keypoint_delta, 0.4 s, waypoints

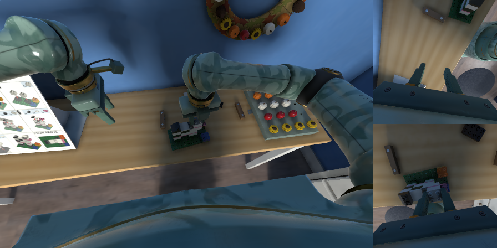R 38 414 237, 0 100 0, 96 0 27, 30. L -236 348 225, 1 100 0, 29 0 -96, 47. Base. Camera 529, 0 88 47, 100 0 0

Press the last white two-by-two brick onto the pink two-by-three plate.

R500502500489501496510501502 L500500500499500499500500499 B500500500
